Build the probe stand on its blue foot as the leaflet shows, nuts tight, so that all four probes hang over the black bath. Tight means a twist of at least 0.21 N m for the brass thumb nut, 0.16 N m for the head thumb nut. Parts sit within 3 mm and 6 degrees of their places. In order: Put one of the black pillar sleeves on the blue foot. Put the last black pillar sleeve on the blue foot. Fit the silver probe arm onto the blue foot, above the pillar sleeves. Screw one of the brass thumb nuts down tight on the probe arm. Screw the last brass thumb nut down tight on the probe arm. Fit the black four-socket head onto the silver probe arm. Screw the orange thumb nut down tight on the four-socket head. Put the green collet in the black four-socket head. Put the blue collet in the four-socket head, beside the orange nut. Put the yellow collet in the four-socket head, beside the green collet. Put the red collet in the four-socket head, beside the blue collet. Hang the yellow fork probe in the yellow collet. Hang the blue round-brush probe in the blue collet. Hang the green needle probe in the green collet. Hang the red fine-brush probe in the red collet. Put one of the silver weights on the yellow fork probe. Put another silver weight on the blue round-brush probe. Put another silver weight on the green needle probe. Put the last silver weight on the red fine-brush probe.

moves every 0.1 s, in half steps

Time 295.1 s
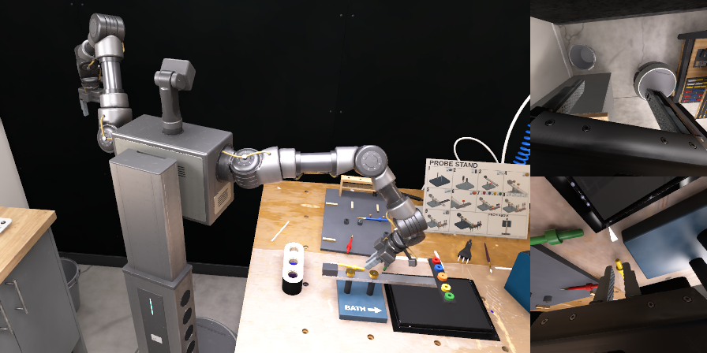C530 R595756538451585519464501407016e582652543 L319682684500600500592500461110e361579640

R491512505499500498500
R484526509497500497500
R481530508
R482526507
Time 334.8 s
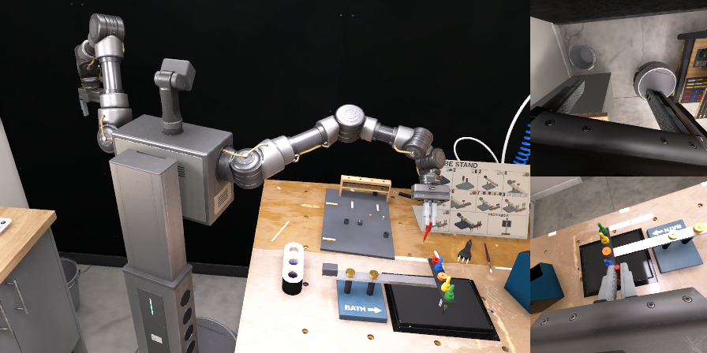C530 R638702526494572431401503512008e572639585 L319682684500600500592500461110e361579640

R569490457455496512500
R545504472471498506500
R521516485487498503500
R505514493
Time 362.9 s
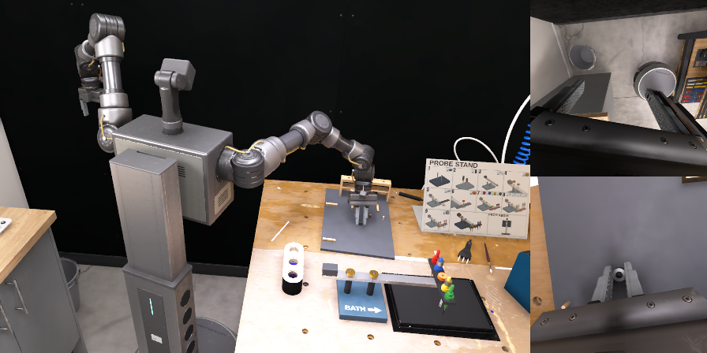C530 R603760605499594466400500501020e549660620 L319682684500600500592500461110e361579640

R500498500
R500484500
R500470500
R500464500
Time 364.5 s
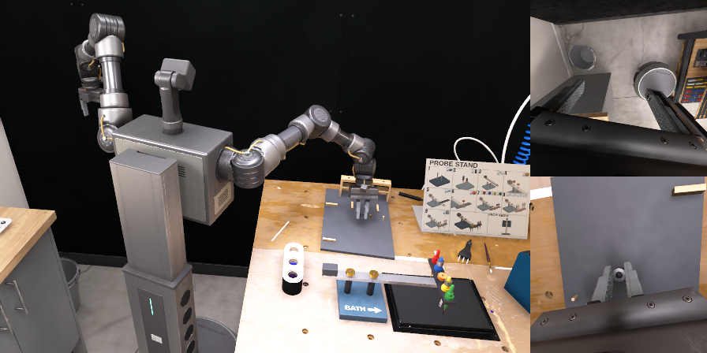C530 R603753605499594466400500501020e547654621 L319682684500600500592500461110e361579640

R504494483
R511488464
R520478438500498500500e511496491
R527472418
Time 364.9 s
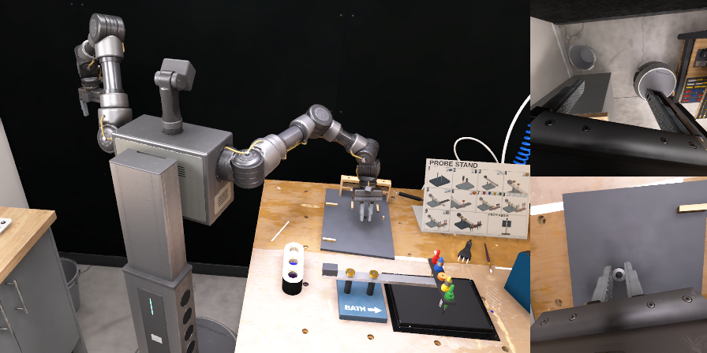C530 R605750598500594466400500500020e548653619 L319682684500600500592500461110e361579640

R531470405
R533468400500498500500
R533466398
R532466399
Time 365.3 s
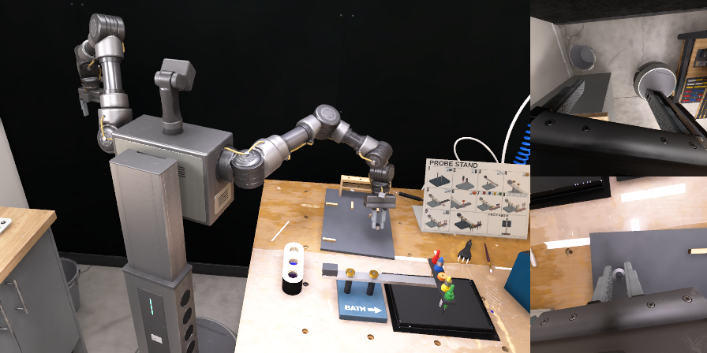C530 R612743574500594466400500499020e555650613 L319682684500600500592500461110e361579640

R535466396499498498500
R535466396
R533466398500498500500
R533466398500498500500
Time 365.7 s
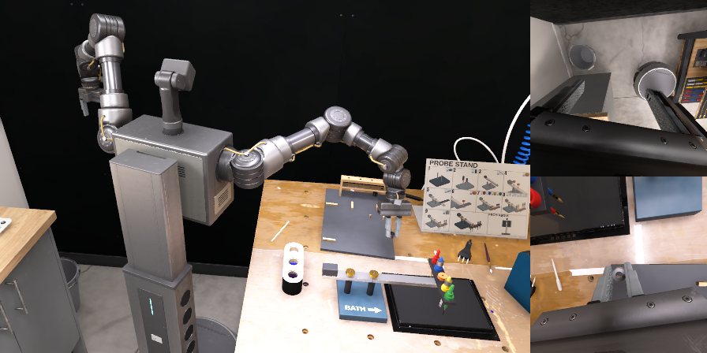C530 R619737555501594466400500497020e564648602 L319682684500600500592500461110e361579640

R533468398
R533468398499498498500
R535466399
R533466398500498500500
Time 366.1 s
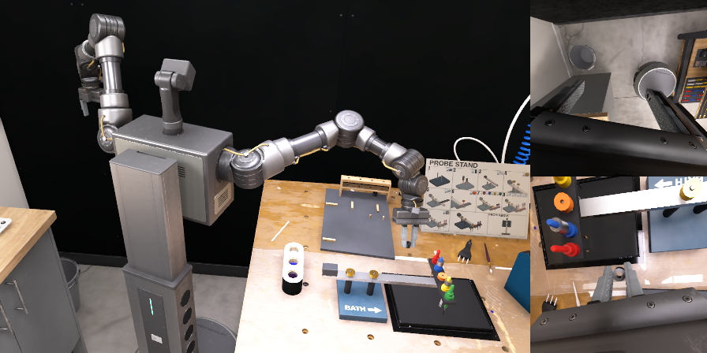C530 R627729531501594466400500496020e572645588 L319682684500600500592500461110e361579640

R533466398
R533468398500498500500
R533466398
R533466398500496497500
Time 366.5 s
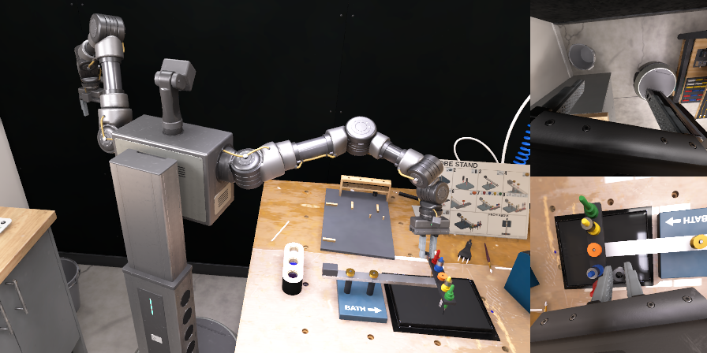C530 R634722510501594466400499495020e578643568 L319682684500600500592500461110e361579640

R533466398
R533466398
R531470405500498500500
R528476416
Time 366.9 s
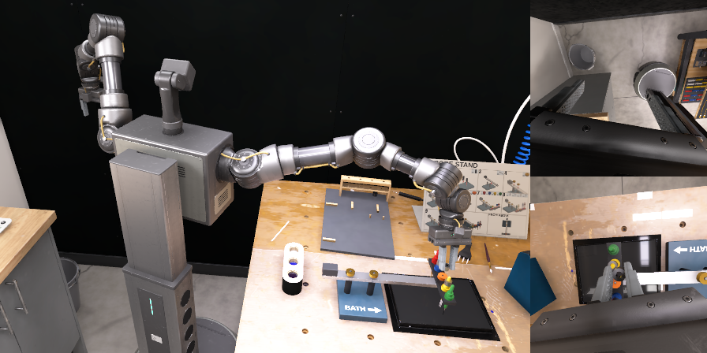C530 R640715489502594467400500493020e580641543 L319682684500600500592500461110e361579640

R517494443
R509512474
R503512495
hold
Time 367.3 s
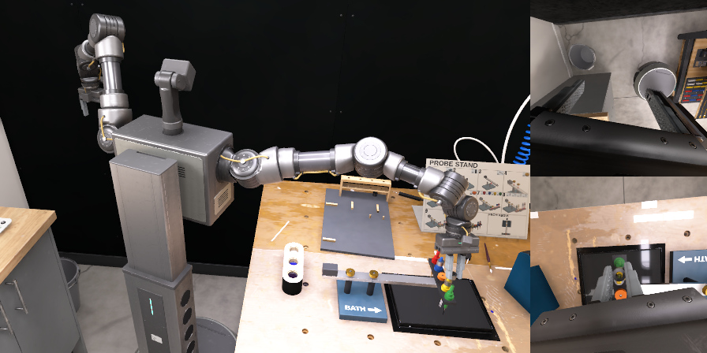C530 R642717483503594466400500493020e580644533 L319682684500600500592500461110e361579640

hold
hold
R501504492
R504508486500498500500
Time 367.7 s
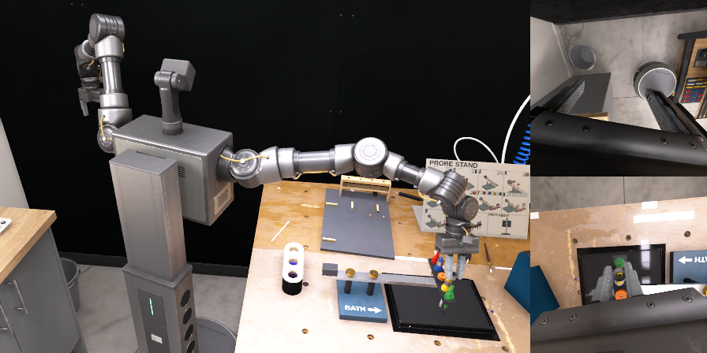C530 R642717482503594466400500493020e580644533 L319682684500600500592500461110e361579640

R505510485
R504510486
R503512492
R500514497
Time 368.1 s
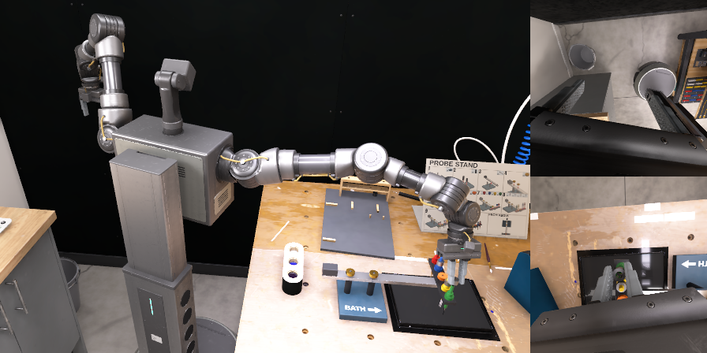C530 R643720480503594466400500492020e580646529 L319682683500600500592500461110e361579640

R499518498
R500522500
R500526500
R500526500
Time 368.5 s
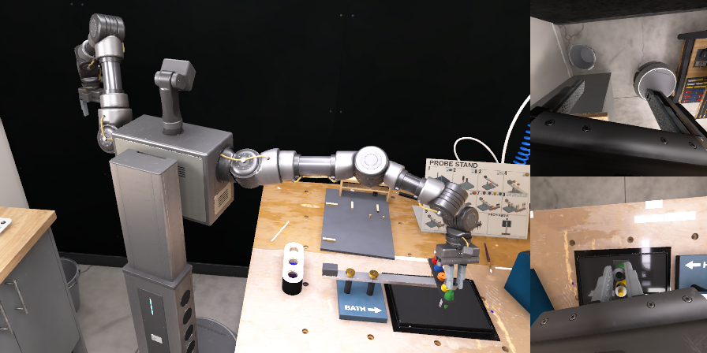C530 R643724480503594466400500492020e580649529 L319682684500600500592500461110e361579640

R498528501
R498526501
hold
R500504500
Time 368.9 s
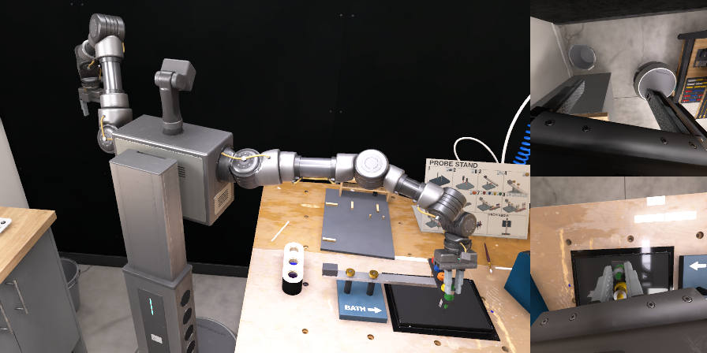C530 R643729480503594466400500492020e581652529 L319682684500600500592500461110e361579640

hold
hold
R500500500500500500515
R500500500500500500512
hold
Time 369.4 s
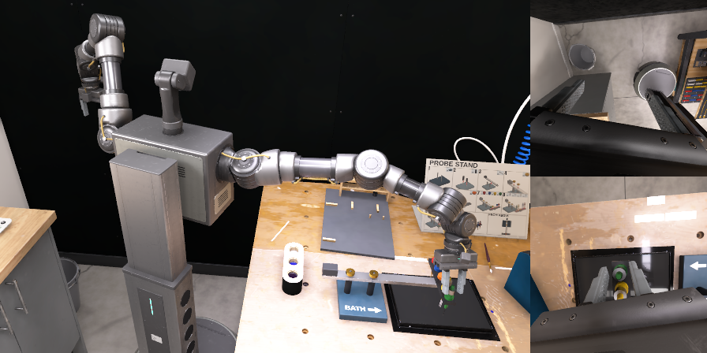C530 R643729480503594466400500492035e581652529 L319682684500600500592500461110e361579640

hold
R500496500
R500480500
R498464504e498482501
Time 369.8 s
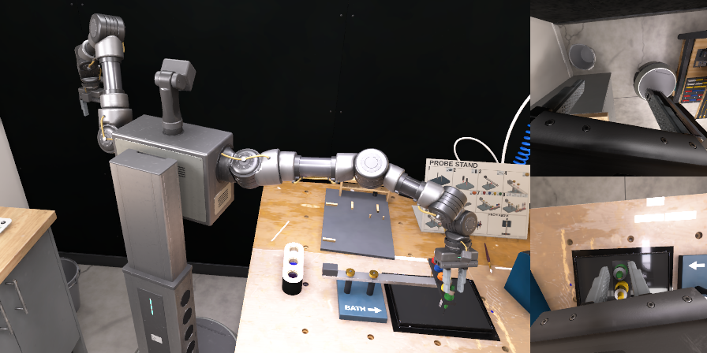C530 R643726480503594466400500492032e581651529 L319682684500600500592500461110e361579640

R491456523501500502500
R485456550504500502500
R477464581508500501500
R472474603508500501500
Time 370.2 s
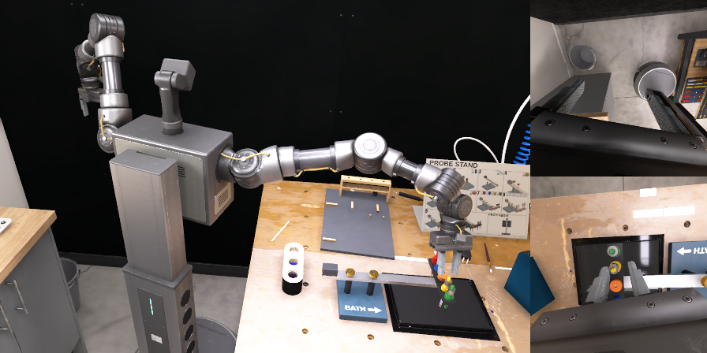C530 R640719492503595470400500491032e581643539 L319682683500600500592500461110e361579640

R470482613510500502500
R469484614511500501500
R467488612513500502500
R467492612513500502500
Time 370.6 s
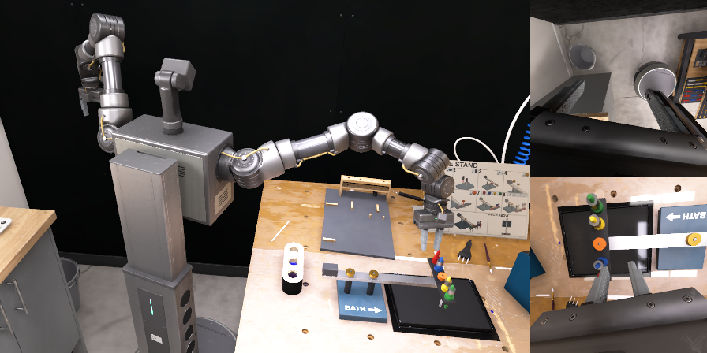C530 R633716516502597478400500491032e578636561 L319682684500600500592500461110e361579640

R469498611513500502500
R470500613511500501500
R469500614510500502500
R470502613511500504500e471488564
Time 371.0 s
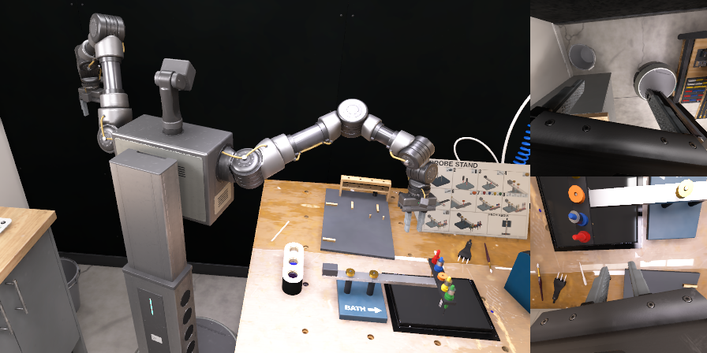C530 R627716540502599485400500491032e572631577 L319682684500600500592500461110e361579640

R470510613513500502500e473494560
R469518611513500502500
R469526608511500501500
R471532607511500501500
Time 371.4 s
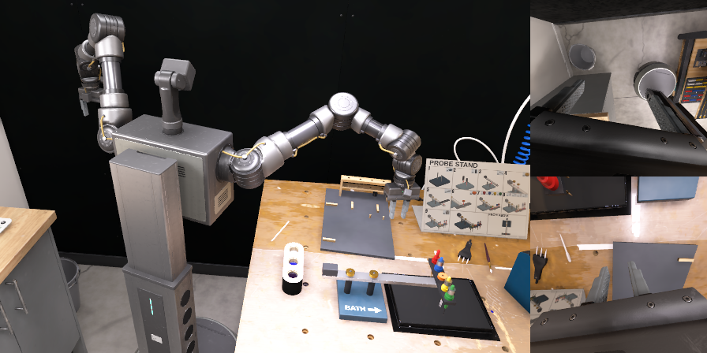C530 R621720563501600493400500491032e566630590 L319682684500600500592500461110e361579640

R474534602511500501500
R475534590510500502500
R482526568507500502500
R488516544506500500500
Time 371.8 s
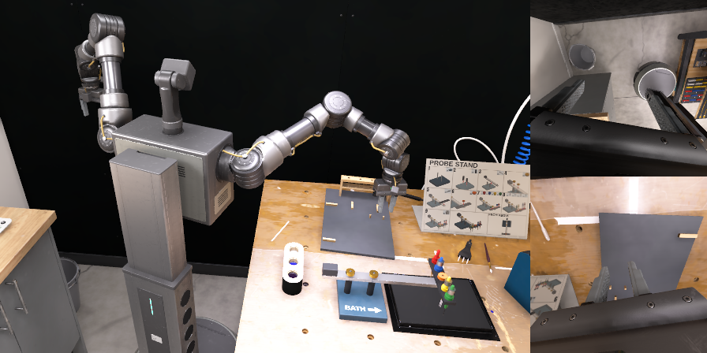C530 R616726581500600499400500491032e561632599 L319682684500600500592500461110e361579640

R494508521
R498502507
hold
hold
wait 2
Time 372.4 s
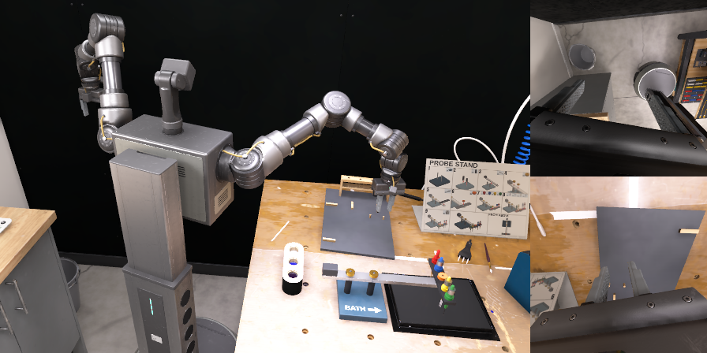C530 R616727582500600500400500491032e561633600 L319682684500600500592500461110e361579640

B500500505
B500500517
B500500534
R495498504 L494502500 B500500550
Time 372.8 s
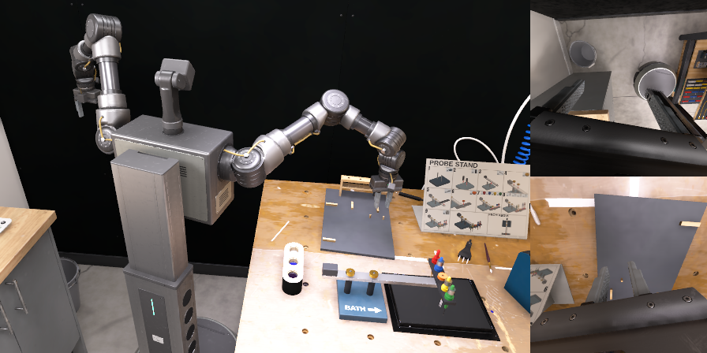C530 R615727592500600501401500486032e558633607 L313681678500600500594500465110e357579637

R494496505 B500500560
R495498504 L494502500 B500500566
R498498501 B500500565
B500500559
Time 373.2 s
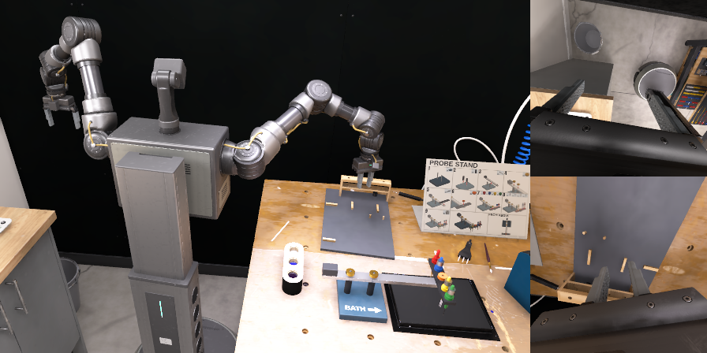C530 R603727628500600500405500468032e546632632 L291682656500600500599500483110e342579623

B500500548
R503502497 B500500533
R503502497 B500500514
R503502495 L504498502 B505500502
